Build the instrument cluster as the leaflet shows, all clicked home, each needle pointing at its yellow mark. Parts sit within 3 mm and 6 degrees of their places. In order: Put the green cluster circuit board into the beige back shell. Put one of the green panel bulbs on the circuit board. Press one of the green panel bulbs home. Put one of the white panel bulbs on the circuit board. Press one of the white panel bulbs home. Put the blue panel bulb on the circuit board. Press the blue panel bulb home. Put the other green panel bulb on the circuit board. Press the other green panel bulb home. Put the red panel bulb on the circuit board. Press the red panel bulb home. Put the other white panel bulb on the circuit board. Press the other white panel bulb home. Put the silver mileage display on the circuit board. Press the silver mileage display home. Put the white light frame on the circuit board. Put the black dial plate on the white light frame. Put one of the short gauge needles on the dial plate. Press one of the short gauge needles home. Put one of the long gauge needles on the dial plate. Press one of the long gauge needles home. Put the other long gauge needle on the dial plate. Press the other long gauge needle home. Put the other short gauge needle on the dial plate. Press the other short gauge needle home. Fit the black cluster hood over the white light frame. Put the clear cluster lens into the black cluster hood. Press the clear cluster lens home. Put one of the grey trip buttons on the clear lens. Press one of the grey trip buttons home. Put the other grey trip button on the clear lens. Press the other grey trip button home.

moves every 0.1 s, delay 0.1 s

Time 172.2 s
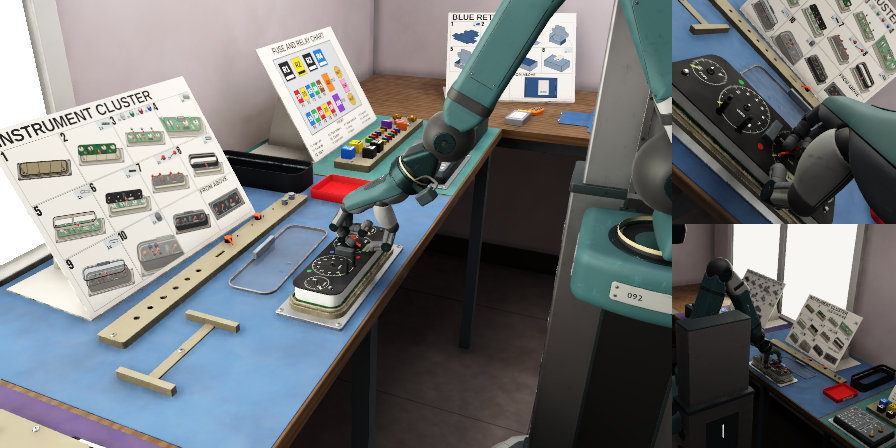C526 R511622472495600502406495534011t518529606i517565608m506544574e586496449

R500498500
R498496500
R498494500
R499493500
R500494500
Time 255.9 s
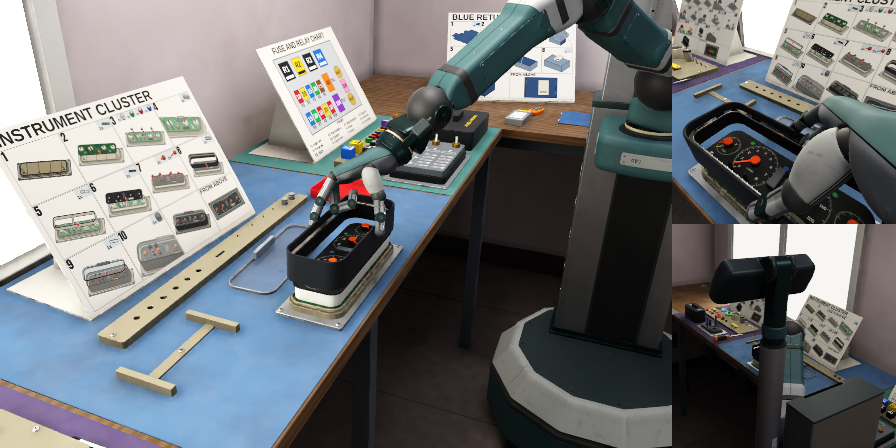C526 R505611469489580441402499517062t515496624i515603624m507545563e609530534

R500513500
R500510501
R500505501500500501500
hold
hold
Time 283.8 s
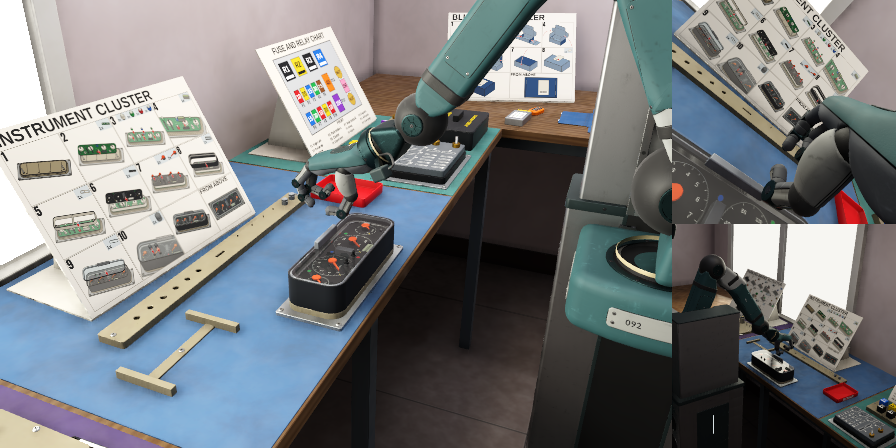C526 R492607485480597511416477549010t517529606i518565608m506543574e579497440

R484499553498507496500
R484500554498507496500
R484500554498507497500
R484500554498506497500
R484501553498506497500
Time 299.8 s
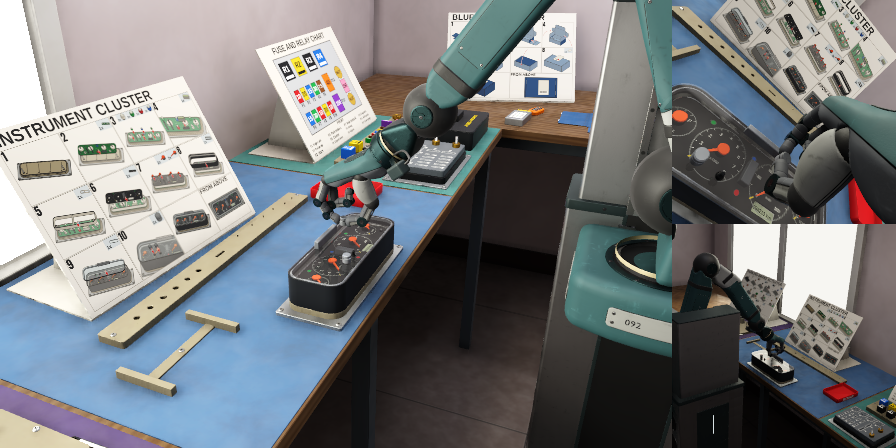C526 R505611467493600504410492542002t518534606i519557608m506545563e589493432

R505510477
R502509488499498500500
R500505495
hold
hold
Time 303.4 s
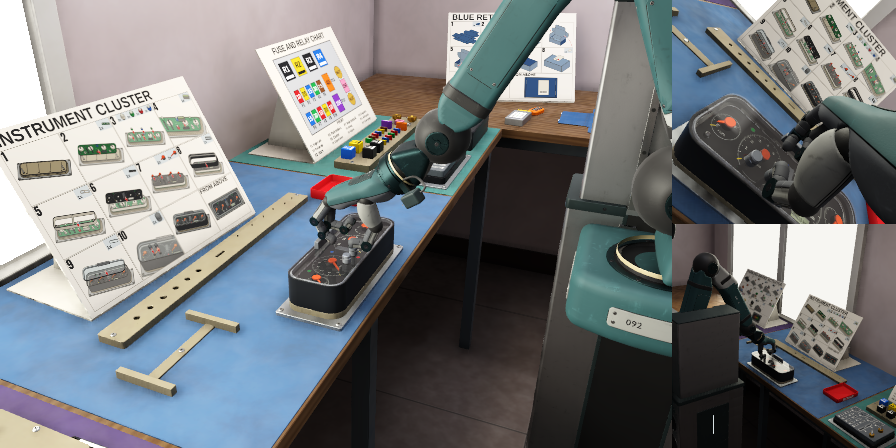C526 R503614461488599505408487537008t517531603i518565608m506543574e585494432

R499493500t500497505
R500492500t500497503
R500494500t500500499
Rt500501498
Rt500502498
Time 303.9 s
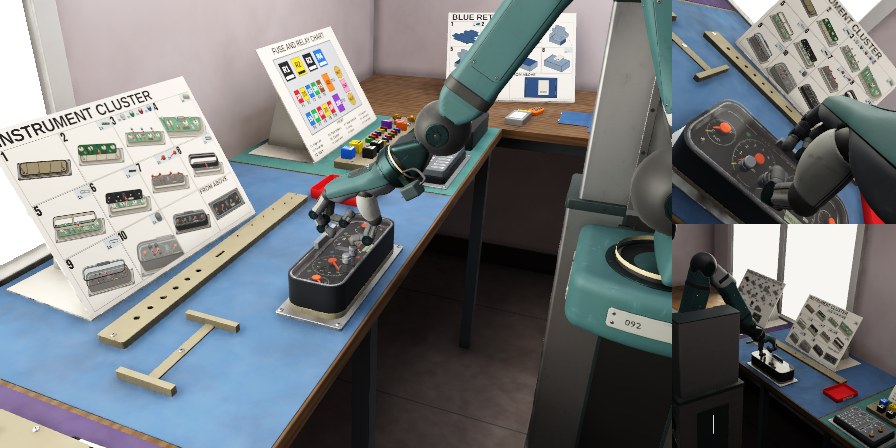C526 R503611461487599505408486537011t517528608i518565608m506543574e587494431

hold
R500498500t499495499i499506499
R500492500t498485504i498517505
R500484500t498481512i497525516
R501473499t499474517i499531516
R503465499t499471512i500523509
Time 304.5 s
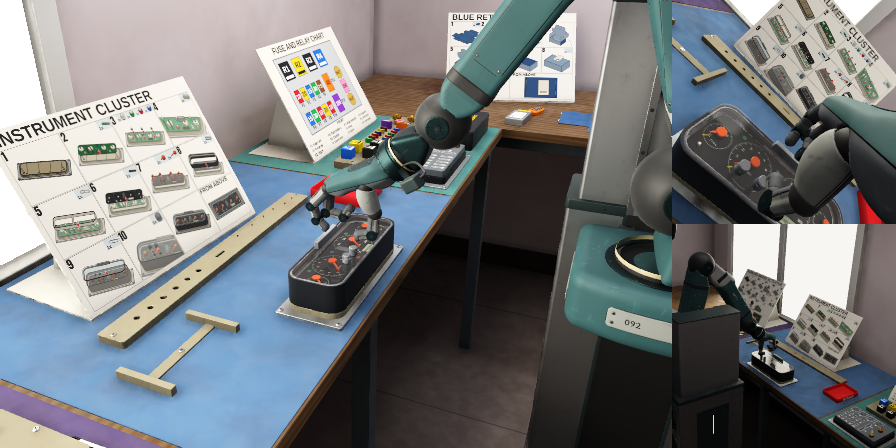C526 R503607461487599505408486537036t516514615i515586620m506543574e593492429

R506460497500500499500t502478505
R509460495499500498500t500488500i501506499
R510464494499500498500i500503499
R509470495499500498500
R506479497
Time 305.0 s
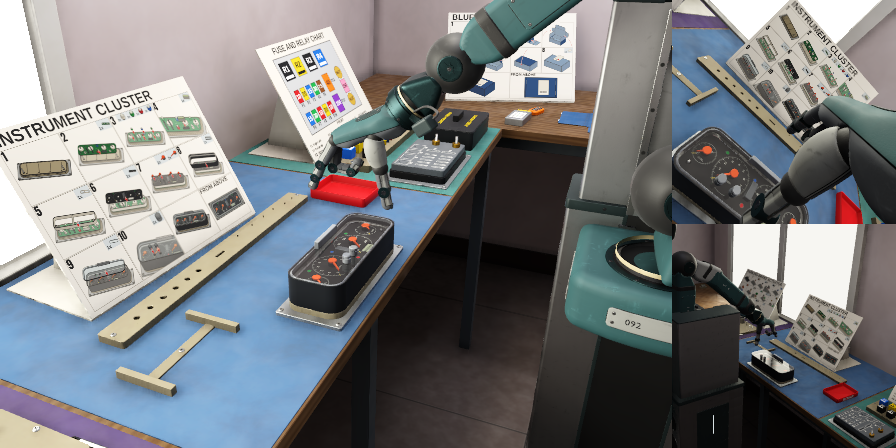C526 R507587459489599504408488537071t516488623i515605624m506543574e611491422

R504486498
R502493499500499499500
hold
hold
hold
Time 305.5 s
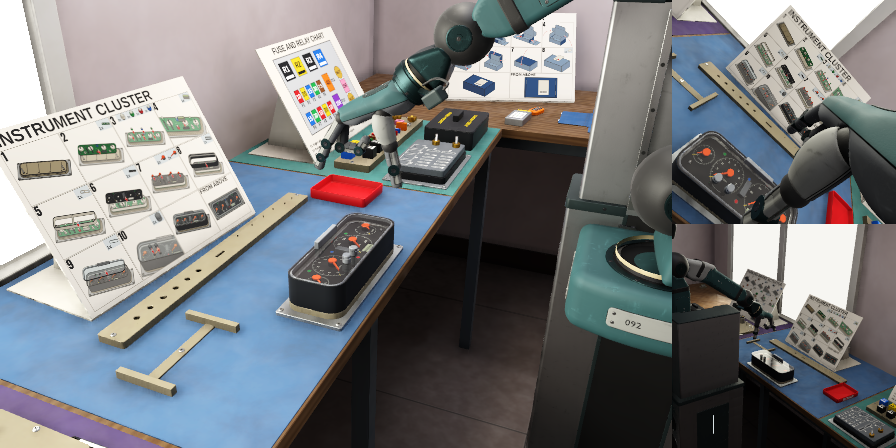C526 R508582458490599504407490536071t516488623i515606623m506543574e614491421

hold
hold
hold
hold
hold
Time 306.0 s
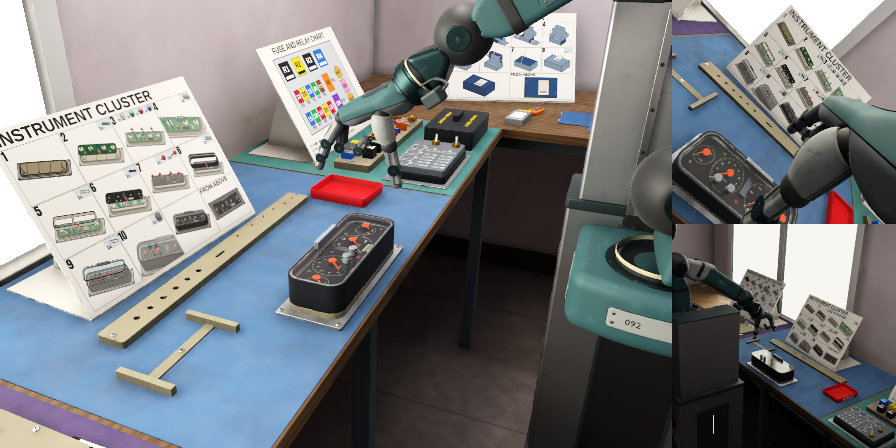C526 R508582458490599504407490536071t516488623i515606623m506543574e614491421

hold
hold
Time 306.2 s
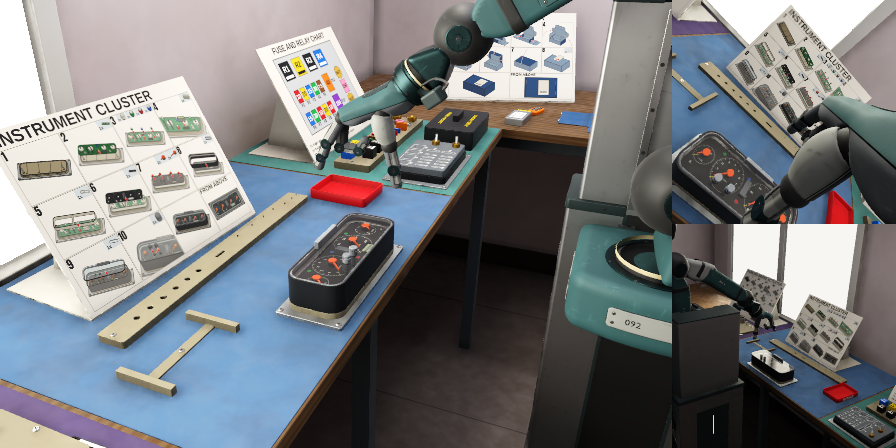C526 R508582458490599504407490536071t516488623i515606623m506543574e614491421

hold
hold
hold
hold
hold
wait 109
done
